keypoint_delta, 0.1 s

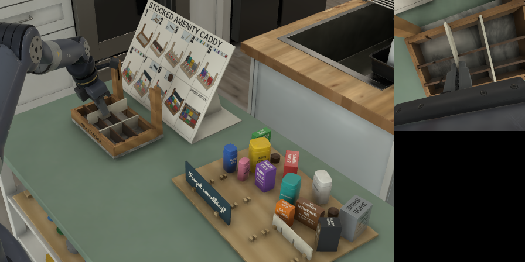R -268 896 1343, 23 96 18, 62 0 -78, 3. Base. Camera 963, 0 59 81, 100 0 0

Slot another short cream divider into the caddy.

R503503502498503493492503500 B500500500
